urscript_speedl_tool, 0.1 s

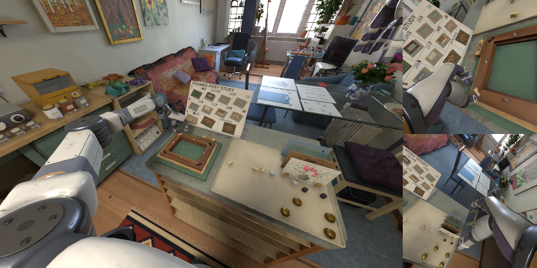R 373 56 339, 0 100 0, 42 0 91, 96, tips 15 -12 123, 21 106 124, 4 106 125, -13 107 122, -28 104 102. L -128 526 634, 1 100 0, -95 1 -30, 32, tips 15 -23 124, 24 -70 125, 6 -70 125, -10 -40 66, -22 -39 59. Base. Head 25 41. Camera 599, 0 66 75, 100 0 0

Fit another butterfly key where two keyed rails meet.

speedl(in_tool([0.000, 0.000, 0.000, 0.00, 0.00, 0.00]), a=5) # right
rq_move(0) # right
set_thumb([0.000, 0.000, 0.000]) # right
set_index([0.000, 0.000, 0.000]) # right
set_middle([0.000, 0.000, 0.000]) # right
set_ring([0.000, 0.000, 0.000]) # right
set_little([0.000, 0.000, 0.000]) # right
speedl(in_tool([0.090, -0.230, -0.023, 0.00, 0.01, 0.84]), a=5) # left
rq_move(191) # left
set_thumb([0.000, 0.000, 0.000]) # left
set_index([0.000, 0.000, 0.000]) # left
set_middle([0.000, 0.000, 0.000]) # left
set_ring([0.000, 0.000, 0.000]) # left
set_little([0.000, 0.000, 0.000]) # left
set_base([0.000, 0.000, 0.00])
set_head([0.00, 0.00])
